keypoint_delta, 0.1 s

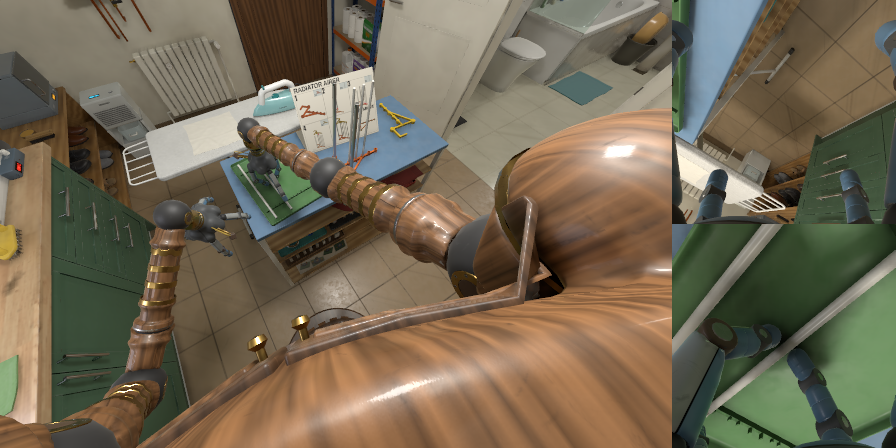R -308 833 681, 1 100 -1, 80 0 60, 16, tips 0 -18 179, 146 0 158, 0 18 179, -146 0 158. L -441 755 396, -10 92 38, 36 38 -85, 195, tips 0 110 179, 110 0 179, 0 -110 179, -110 0 179. Base. Camera 855, 0 88 48, 100 0 0

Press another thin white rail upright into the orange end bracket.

R501503500496500497504500502t500500500i500500500m500499500r501500501 L500500500500500500500500500 B500500500
